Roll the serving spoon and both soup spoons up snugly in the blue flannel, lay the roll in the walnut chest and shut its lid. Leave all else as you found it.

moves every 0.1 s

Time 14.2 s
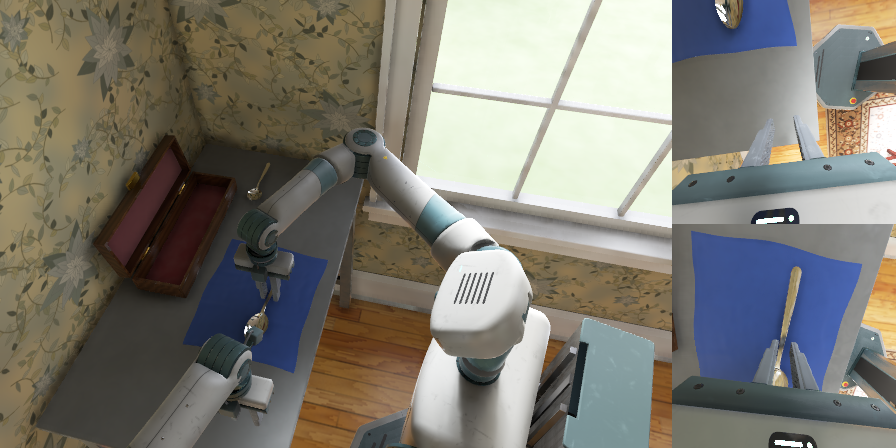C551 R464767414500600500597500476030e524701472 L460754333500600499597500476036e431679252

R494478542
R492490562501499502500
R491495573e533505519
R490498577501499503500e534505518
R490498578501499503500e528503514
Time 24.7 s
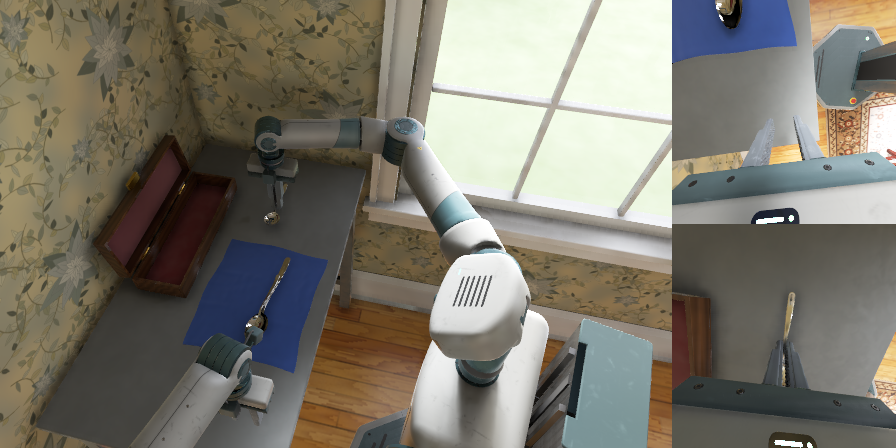C551 R463766488499600500598501480005e550702484 L460754334500600499597500476036e432680251

R498486436504502499500e484494494
R497492426504502499500
R497495421504503498500
R498496420503503499500
R498496420503503499500e466497485
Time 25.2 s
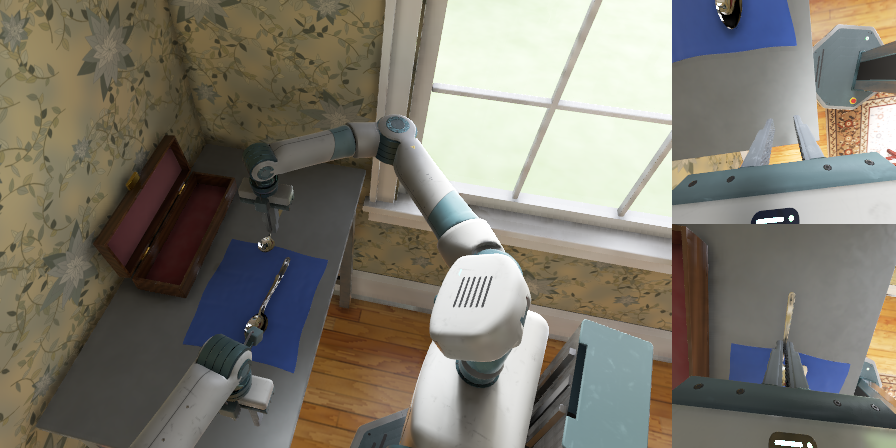C551 R462762459501600507597501477005e542699481 L460754333500600499597500476036e432680251

R498496421503502499500e463495482
R498496423503502498500
R498496425503502498500
R498496429503502499500
R498497431503502499500
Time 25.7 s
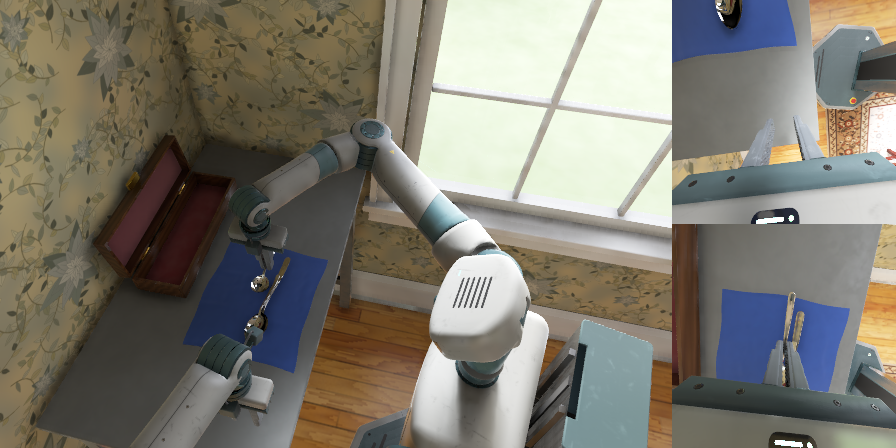C551 R461760431502599512597501474005e526695472 L460754333500600499597500476036e432680251

R498498435503502499500
R498500441502502499500
R499507458
R500515476e488509491
R501522491e497515500
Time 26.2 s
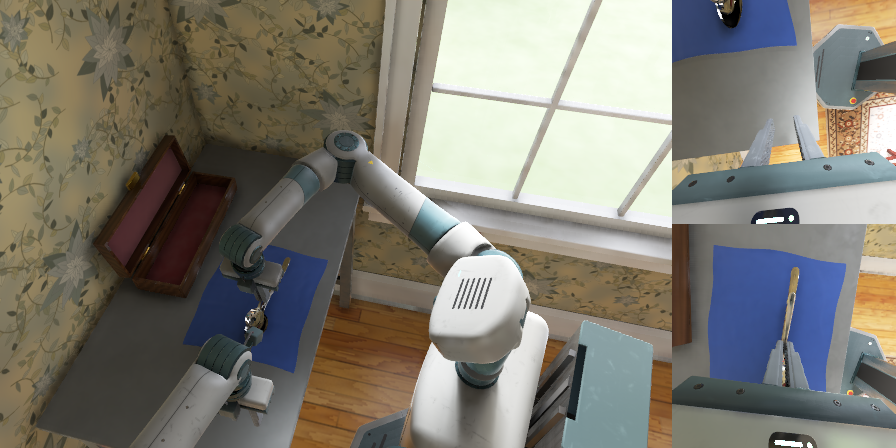C551 R461762407504599515596501471005e512694461 L460754333500600500597500476036e432680252

R501523497500500500515
R501517498
hold
hold
hold
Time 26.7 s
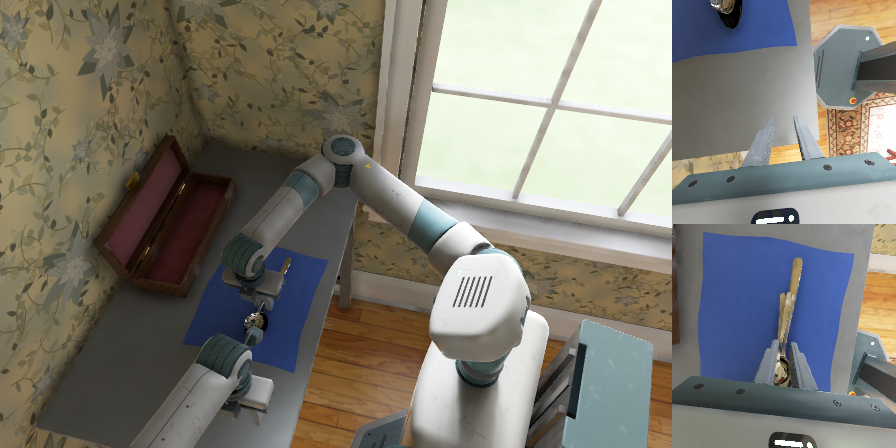C551 R461768407504599515596501471020e511697461 L460754333500600499597500476036e432680252

hold
R500486497 L511506520
R502475497500500500515 L520511542
R513473507498500501500 L529515560
R528484520496499501500 L531515566e497502593
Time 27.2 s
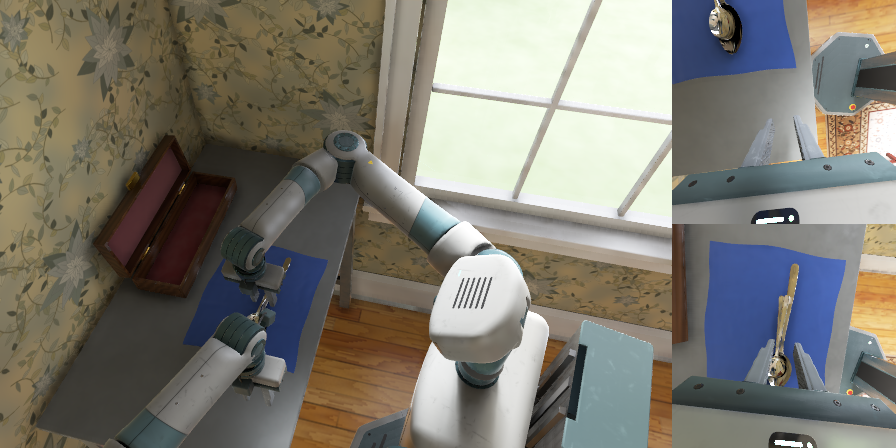C551 R462761408504599514596501472035e512694461 L466757347500600499597500476036e429680266

R541495534495498502500 L532516566e503504592
R550502540494498502500 L532516566
R554506543494498501500 L532516565
R555508544493498501500e583517544 L530515561
R555508545493498501500 L521511543
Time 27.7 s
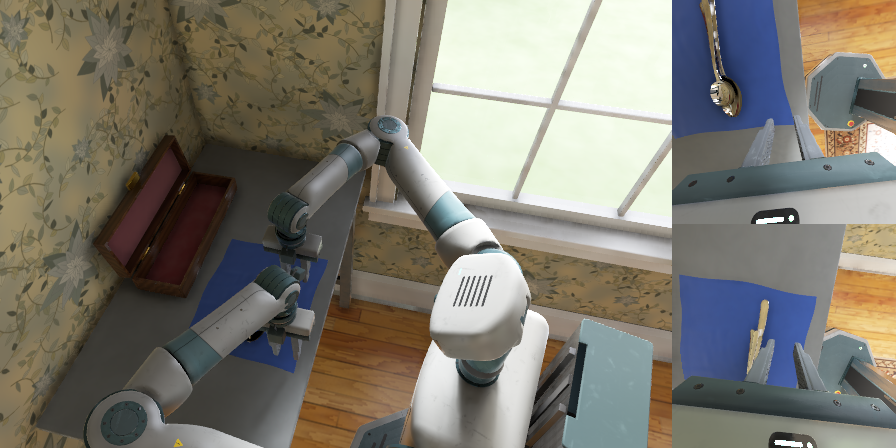C551 R481762424501600507597501474035e538697479 L477763372500600499597499476036e432681301

R553508542494498501500 L511506522
R538505529496498501500
R520502514 L501500499
hold
hold
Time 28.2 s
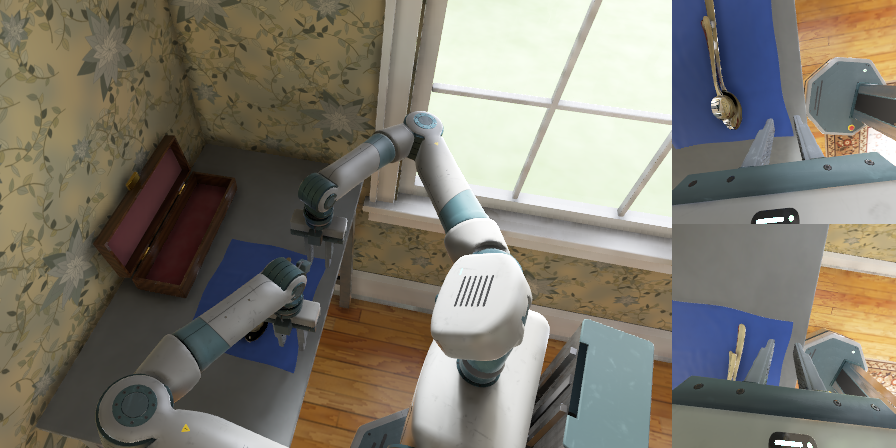C551 R494764436499600500597501477035e560701487 L480764378500600499597500476036e433682307

hold
R501500498
hold
R500502498 L501503499
R500514498 L500514499
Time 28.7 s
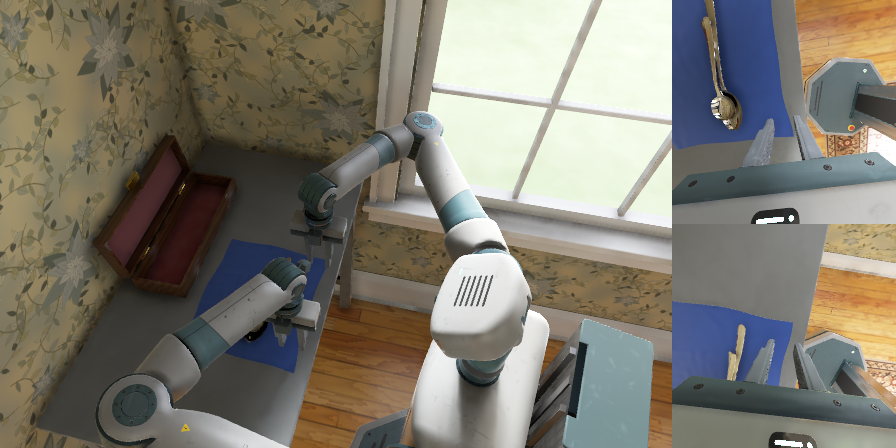C551 R495764436499600501597501476035e560701487 L480764378500600500597500476036e433682307

R500527499 L499527500
R501531499 L499531500
R501527499 L499527500
R500516498 L500516499501500501500
hold
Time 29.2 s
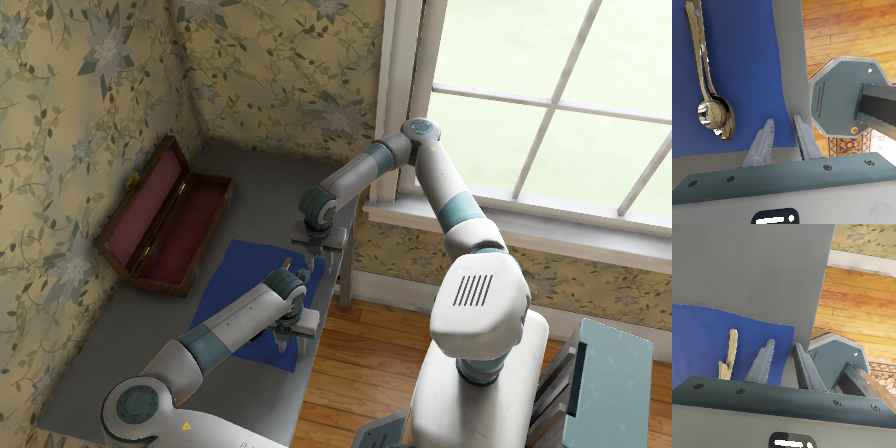C551 R494774436499600501597501476035e560706488 L479774379500600500597500476036e432689308

hold
R500502498500500500492 L501503499500500500492
hold
L501502498500500499492
R501502498500500499492
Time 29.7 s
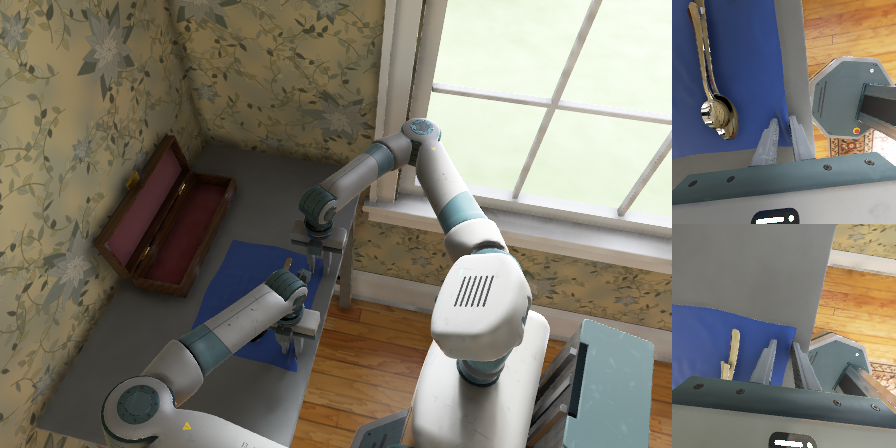C551 R494774436498600501597502476020e561706488 L479774379499600500597501476021e432688309

L502502498500500499492
R501502498500500499492
L502503498500500499494
R502502498500500500495
L502503498500500500497
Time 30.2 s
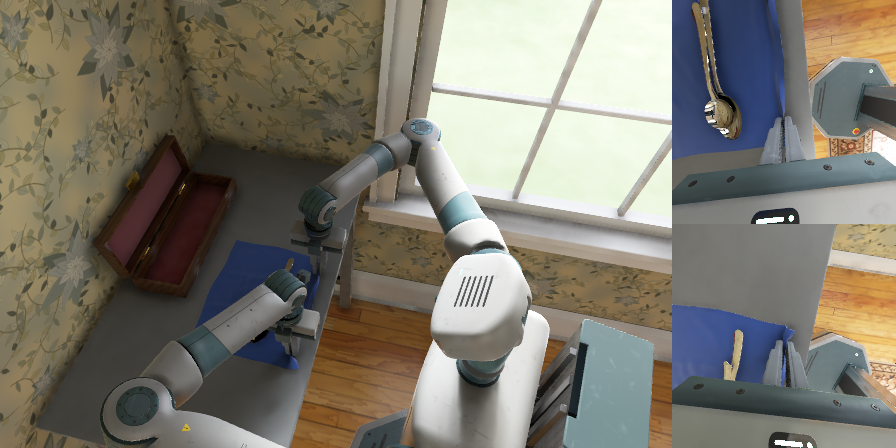C551 R494774436499600501597502476007e560706488 L479774379500600501597500476002e432689308

R501502498500500499497
hold
hold
hold
R501502498500500500497
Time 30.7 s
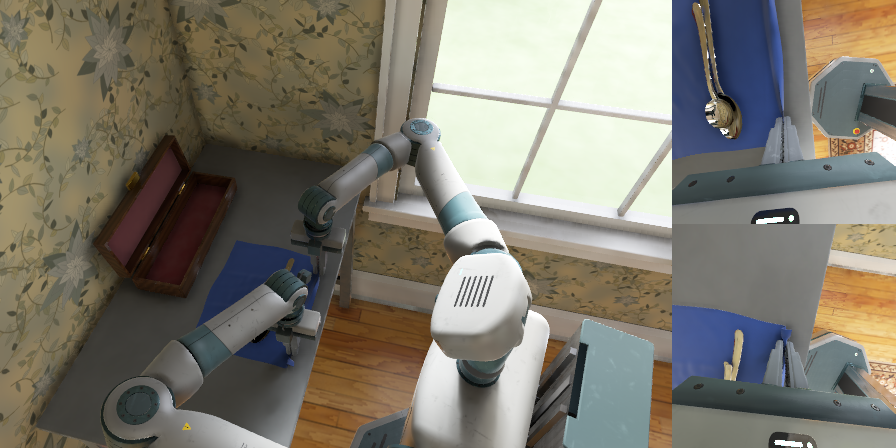C551 R494774436499600501597501476002e560706488 L479774379499600501597501476002e432688308

hold
hold
hold
R497490499500500499497 L498490500500500499500e503496505
R493478499 L494479502
R487469500499500498500 L487470504499500497500
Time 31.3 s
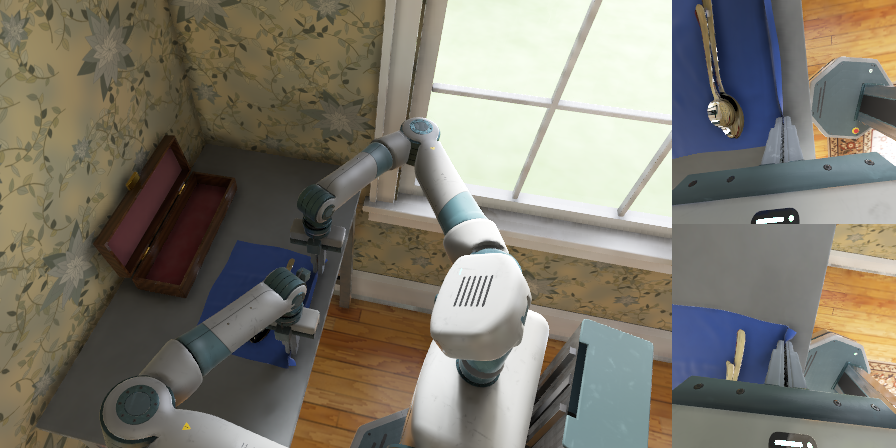C551 R494773436499600501597501476002e559705487 L479773379500600500597500476002e433686308

R482468501499500496500e483486495 L482470504499500496500
R478474503498500493500e476489493 L476475505498500493500
R474480504498500491500e471489491 L473480506498500491500
R473487505497500489500e467495489 L470487507497500489500
R471492506497500488500e461501486 L469492507497500488500
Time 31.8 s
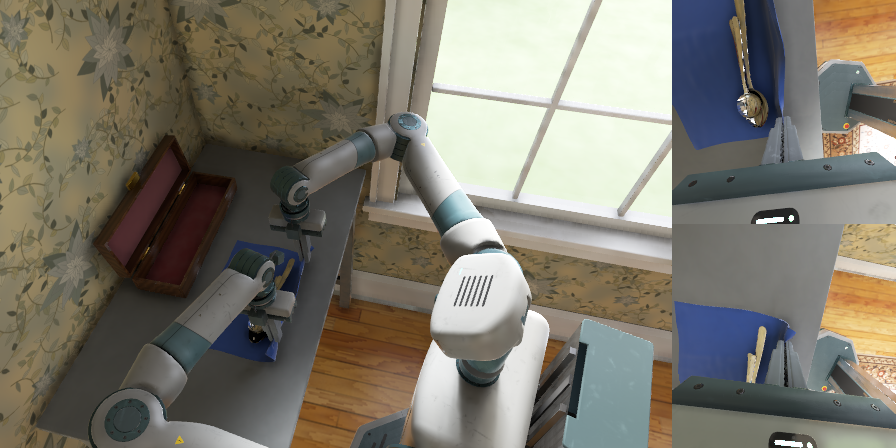C551 R485762438508600498597492476002e549699484 L470762382508600498597491476002e431685302

R471498506497500487500e458506484 L469498507497500487500
R471503506497500486500e455506481 L469504507497500486500
R473510506497500485500e456503479 L470510506496500485500
R475514505497500484500e455502476 L472514506496500484500
R479517504496500485500e457500475 L475516505496500485500
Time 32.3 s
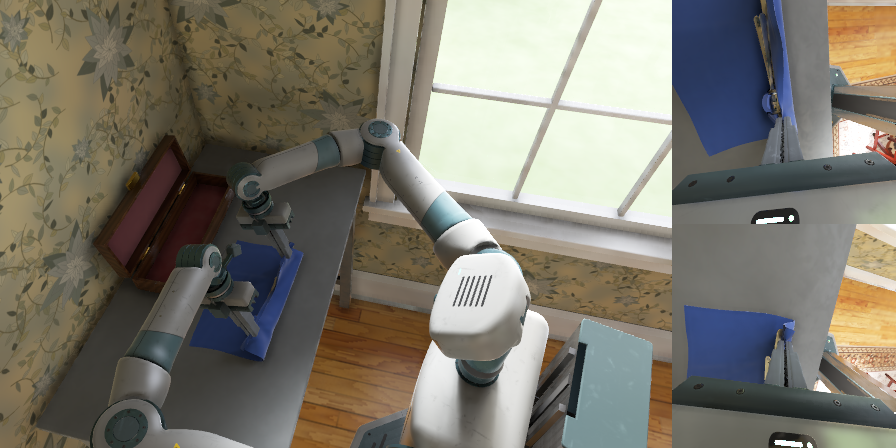C551 R473762441528596493593471477002e531698476 L457762385529596493593470477002e430695303

R482518503497500486500e459502474 L479516504497500486500
R486519502497500488500e463503475 L485514503497500487500
R490518502498500490522e465504476 L489511502497500489522
R494512501499500493500e475505482 L494507500498500493500
Re484506489
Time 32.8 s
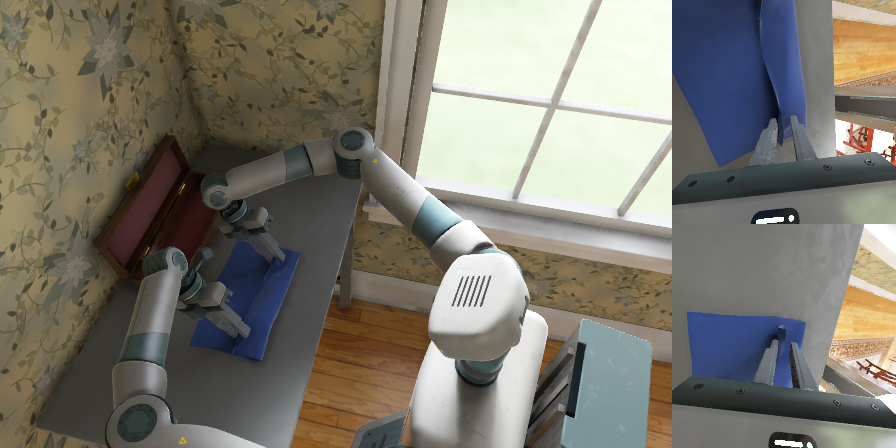C551 R466770442547587488585451479024e518697466 L449768387548587488584450479024e430704308

hold
R501500498
R501501498
L500501499
hold
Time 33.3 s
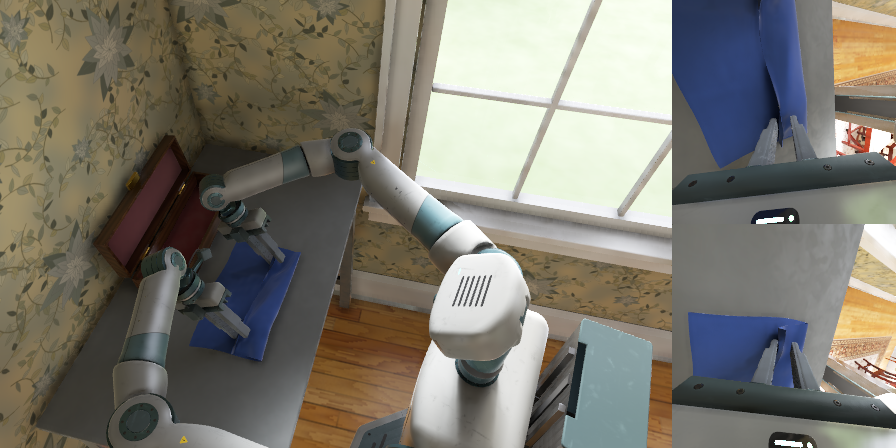C551 R466770442548587488584451479024e517697466 L449768387548587488584450479024e430704308

hold
hold
R496487500501500506500 L496490500502500506500
R489475501503500512512 L489481501504500512512
R480469504505500518500 L481477503505500517500
R472475506506500520500 L474481505505500520500
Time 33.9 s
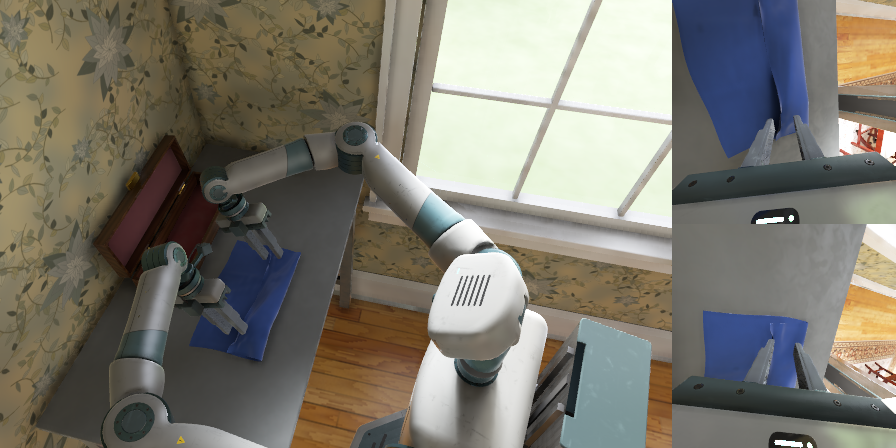C551 R463764443539592491589460478036e520692468 L445763388539592490589460478036e430699306

R459488510506500521500e501494500 L463492508506500521500e507479511
R448499513506500523500e495500497 L454502510506500523500
R441506515506500524500e492506496 L447508511506500524500
R442508515506500523500 L449508510506500523500
R458506511504500517500 L463505507505500517500
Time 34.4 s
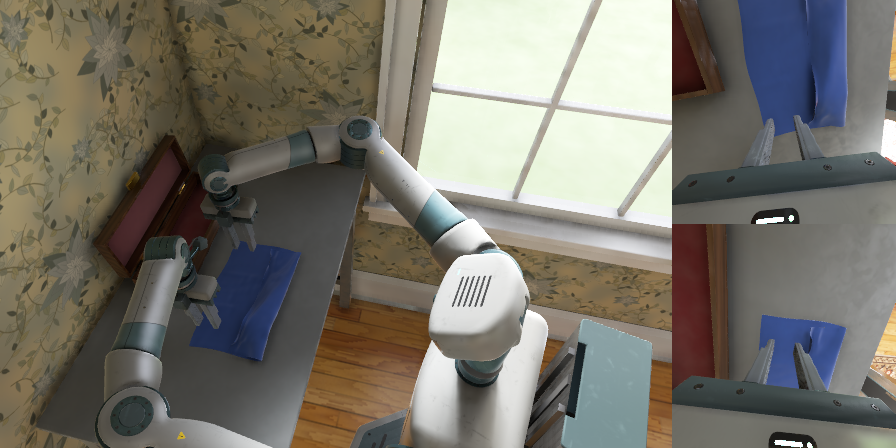C551 R442763449508600498597492476036e521689467 L427763392508600498597492476036e431690306

hold
hold
hold
R500500498
hold
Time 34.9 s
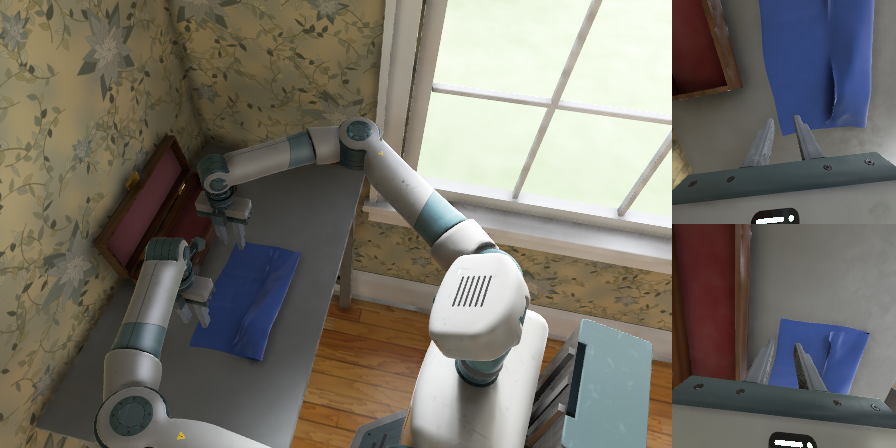C551 R436764450500600500597500476036e521690467 L422763393500600500597500476036e431690305

hold
R501500498
hold
R502500497 L501501498
hold
hold
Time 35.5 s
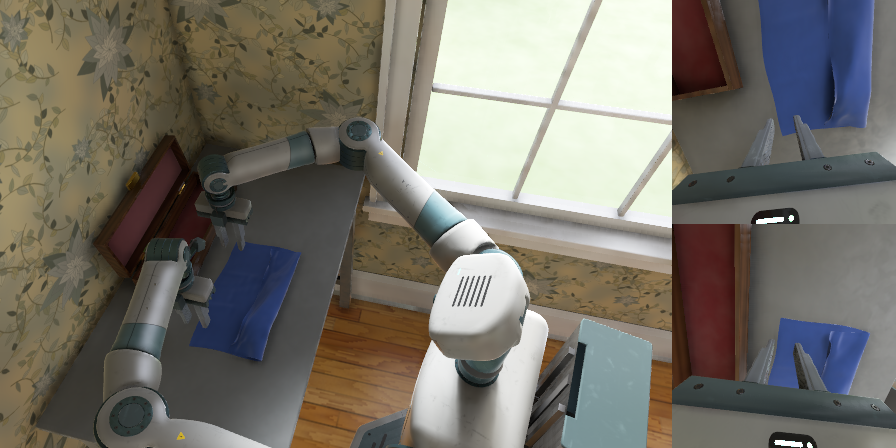C551 R436764450500600500597500476036e521690467 L422764393500600500597500476036e431690305

hold
R500514500 L500515499
R499527500 L499528499
R499534500 L499534499
R499528500 L499528499
R500516499 L500516499
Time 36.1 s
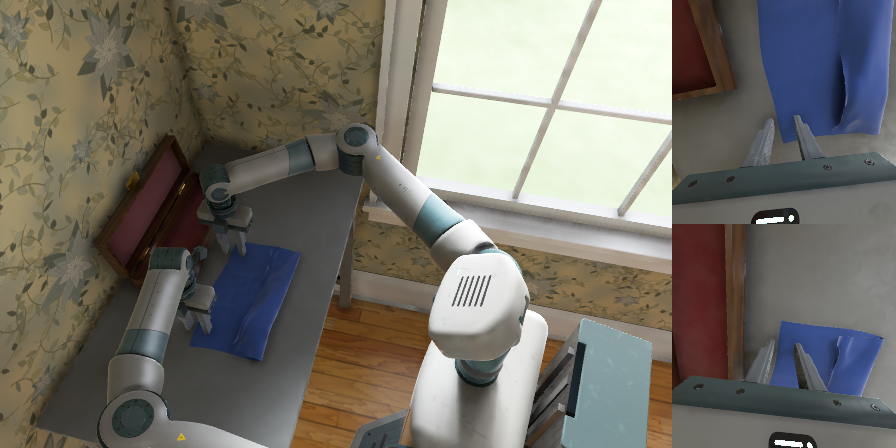C551 R436772451500600500597500476036e520695468 L421772393500600500597500476036e430695306

hold
R501502498
R501502498500500500492 L501503499500500500492
hold
R500502499500500500492 L501503498500500500492
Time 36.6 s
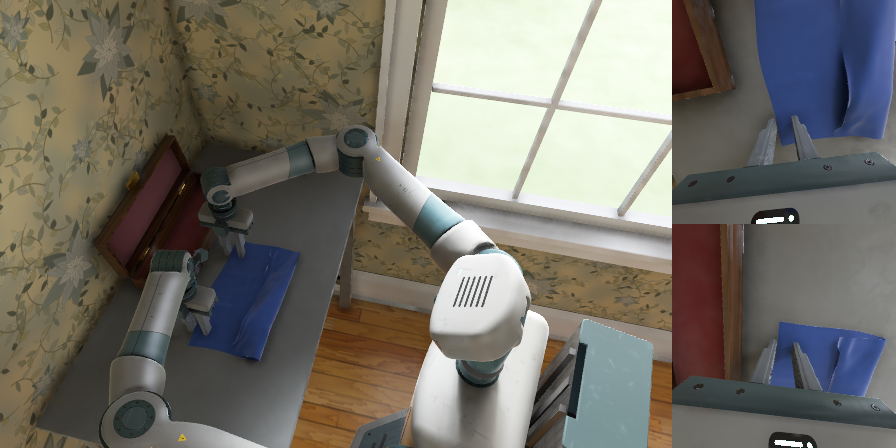C551 R436774451500600500597500476028e520696468 L422774393500600500597500476028e430696306

hold
R500502499501500500492 L500503498500500501492
hold
R500502498501500500495 L500503499500500501494
hold
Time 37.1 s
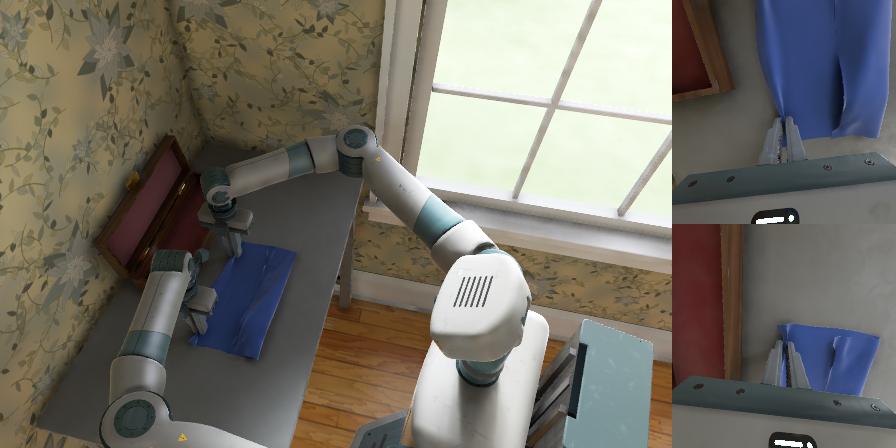C551 R436774451500600500597500476008e519696467 L422774393500600500597500476008e430696306

R500502498500500500497 L500503499500500500497
hold
hold
hold
R505486497500500501497e502496501 L505487498500500501497
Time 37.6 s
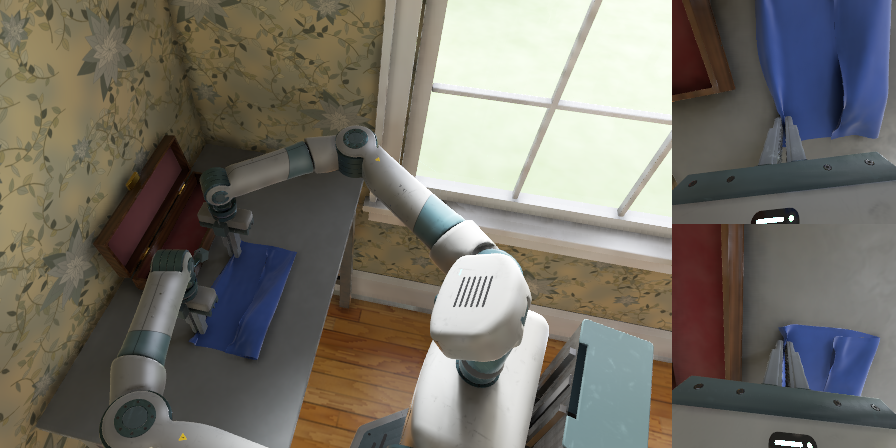C551 R436774450500600500597500476005e519696467 L422774393500600500597500476007e430696306

R511471494e509487504 L511472497
R519459492501500503500 L521459495501500503500
R527457490501500504500 L529457492502500504500
R533464489502500506497 L535465489502500506500e506473502
R536473489502500507500 L538473489502500507500e506477502
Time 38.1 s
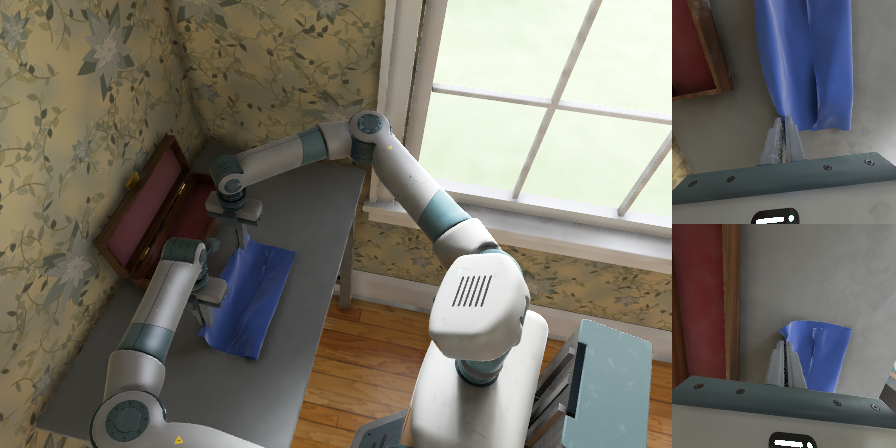C551 R443760448495600502597505476002e528687472 L430760392495600501597505476006e431686303

R539482488502500509500 L541482488502500509500e507478505
R542489488502500510500 L544489487502500510500e507483508
R544497487502500510500 L545498486503500510500e507487511
R543504487502500510500 L546505487503500510500
R541511487502500510500 L544512487503500509500
